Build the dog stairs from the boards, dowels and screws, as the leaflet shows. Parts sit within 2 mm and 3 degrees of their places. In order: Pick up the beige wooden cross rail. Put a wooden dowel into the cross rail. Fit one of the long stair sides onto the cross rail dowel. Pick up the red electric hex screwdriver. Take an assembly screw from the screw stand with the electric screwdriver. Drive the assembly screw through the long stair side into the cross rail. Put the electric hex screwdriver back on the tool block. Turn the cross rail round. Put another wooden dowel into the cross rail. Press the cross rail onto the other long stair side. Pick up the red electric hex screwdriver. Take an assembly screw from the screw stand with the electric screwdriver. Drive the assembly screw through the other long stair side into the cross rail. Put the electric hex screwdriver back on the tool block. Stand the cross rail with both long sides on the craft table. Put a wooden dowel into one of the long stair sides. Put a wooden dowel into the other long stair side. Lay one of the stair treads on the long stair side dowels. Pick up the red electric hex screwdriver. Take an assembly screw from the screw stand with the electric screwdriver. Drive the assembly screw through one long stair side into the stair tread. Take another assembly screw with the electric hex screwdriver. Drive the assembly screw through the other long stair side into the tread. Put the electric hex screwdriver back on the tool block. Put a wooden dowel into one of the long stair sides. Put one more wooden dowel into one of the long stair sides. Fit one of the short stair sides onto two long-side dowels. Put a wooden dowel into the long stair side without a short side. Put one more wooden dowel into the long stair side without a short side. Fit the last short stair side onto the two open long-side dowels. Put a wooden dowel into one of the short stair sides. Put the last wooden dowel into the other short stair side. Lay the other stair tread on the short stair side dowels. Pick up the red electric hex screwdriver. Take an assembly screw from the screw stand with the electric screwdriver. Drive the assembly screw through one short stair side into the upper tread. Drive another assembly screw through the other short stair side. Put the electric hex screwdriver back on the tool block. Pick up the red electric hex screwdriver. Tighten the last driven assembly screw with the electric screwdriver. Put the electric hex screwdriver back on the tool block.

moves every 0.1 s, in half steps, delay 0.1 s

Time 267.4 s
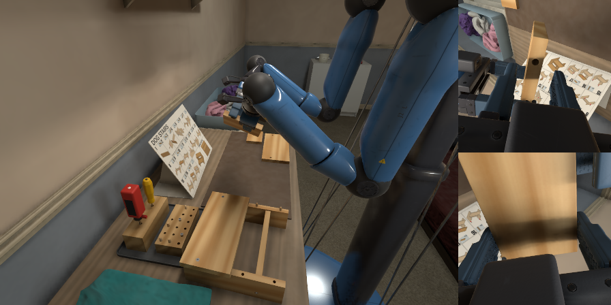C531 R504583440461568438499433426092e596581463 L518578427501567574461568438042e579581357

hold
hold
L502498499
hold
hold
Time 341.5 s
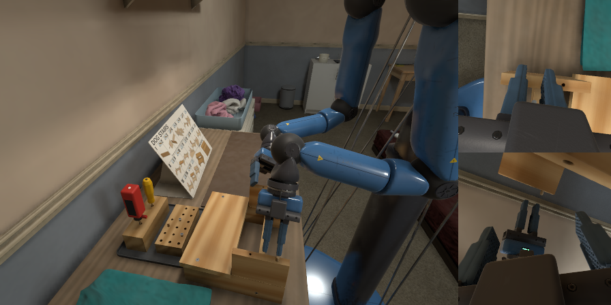C531 R530613382486531406587550503094e613581464 L525616334485587452405500530020e612577351

L500500500
R495500503 L494502501500502500500
R470500517503508501500 L471506514502510499500
R444496536504514505500 L448512531502520499500
R428494552508518507500 L429516545503526501500
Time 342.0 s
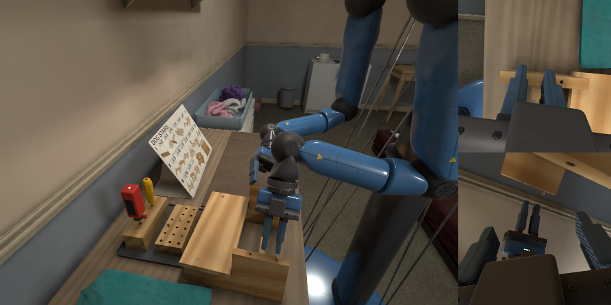C531 R526612385482532407586550500094e612581463 L521617336483587454406500535020e608578351

R419494563511522508500 L415518554503530501500
R419494568511522508500 L412520558504534498500
R422494568510522506500 L414522557504534498500
R435494562509520505500 L416522556503534501500
R453494549509516505500 L417522558503534501500
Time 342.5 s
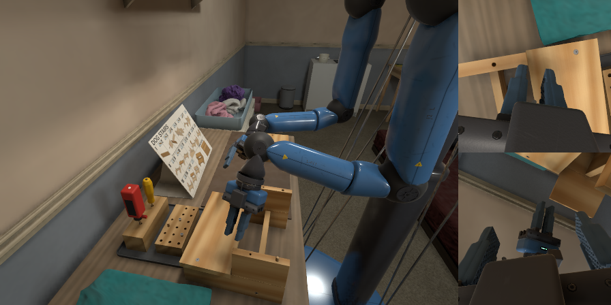C531 R505610402462537415582557489094e606581461 L498622351471588462421500561020e591581354

R475496527 L418522559504534498500
R492498511 L418524559504534498500
R499500503500502500500 L418526559502534499500
L418526559502534499500
L419526559503536496500
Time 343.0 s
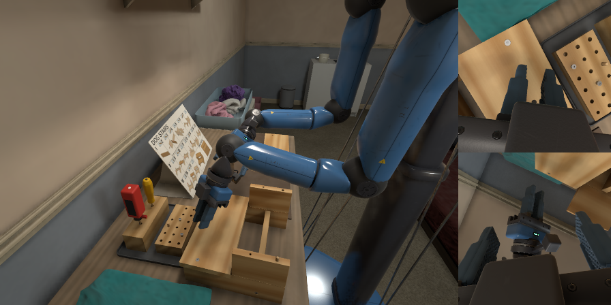C531 R500610408457539419580558486094e605581461 L478628366463589473441500581020e576581358

L419526559503536496500
L422524560501536497500
L426526558502534499500
L434532552502530499500
L447540541501526497500
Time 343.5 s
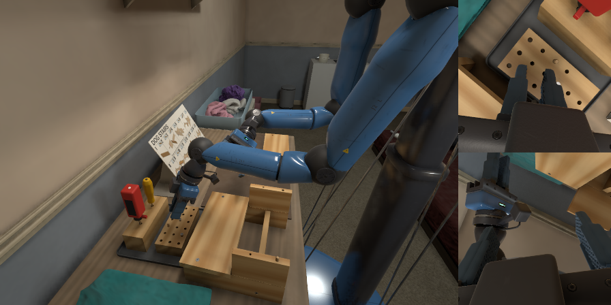C531 R500610408457539419580558486094e605581461 L454637383459590488473500596020e552575366

L469546524502516499500
L488546508500506500500
L498530501500502500500
hold
hold
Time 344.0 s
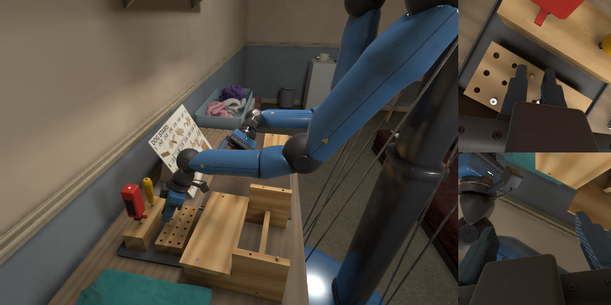C531 R500610408457539419580558486094e605581461 L448647388459591493484500599020e545572368

L502500499
hold
hold
L500520500
L500538500
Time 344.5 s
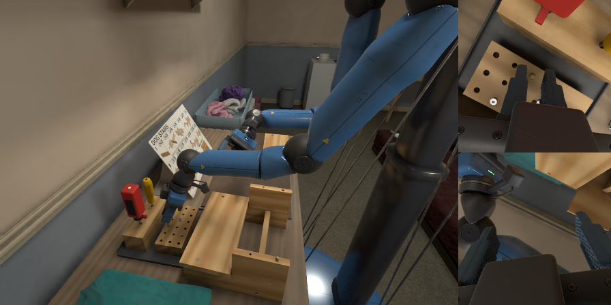C531 R500610408457539419580558486094e605581461 L448647388458591493483500599020e545572368

L500536500
L500524500
L502514499
hold
hold
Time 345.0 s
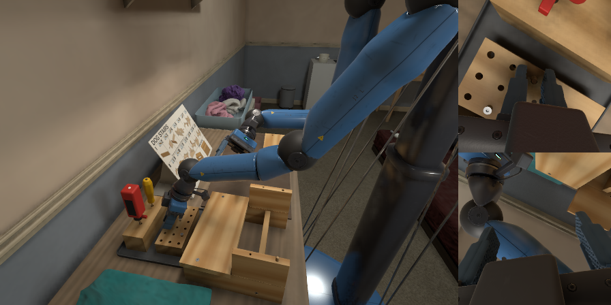C531 R500610408457539419580558486094e605581461 L448655388459591493483500599020e542570369

L500498500501500502480
hold
hold
hold
hold
